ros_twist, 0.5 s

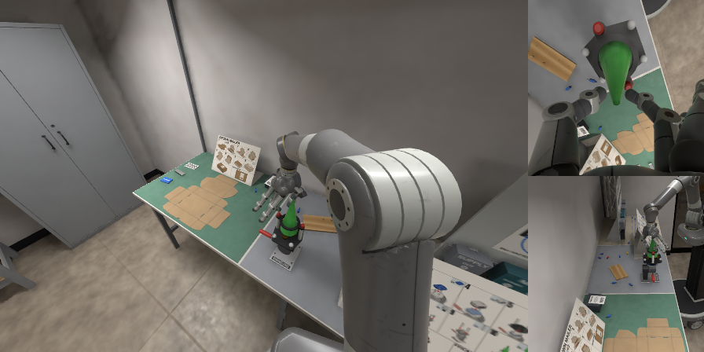R 537 243 344, -1 1 -100, -70 72 1, 29, tips 0 -27 176, 30 122 159, 0 25 178, -30 121 160. Base. Camera 23 181 904, 75 22 -62, 28 -96 0

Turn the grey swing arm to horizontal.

twist: {linear: {x: 0.066, y: -0.115, z: 0.048}, angular: {x: -0.15, y: -0.08, z: -0.96}}
gripper: {position: 0.030}
thumb: {thumb_x: 0.000, thumb_y: 0.000, thumb_z: 0.000}
index: {index_x: 0.000, index_y: 0.002, index_z: -0.001}
middle: {middle_x: 0.000, middle_y: 0.000, middle_z: 0.000}
ring: {ring_x: 0.000, ring_y: 0.003, ring_z: -0.002}
cmd_vel: {linear: {x: 0.000, y: 0.000}, angular: {z: 0.000}}
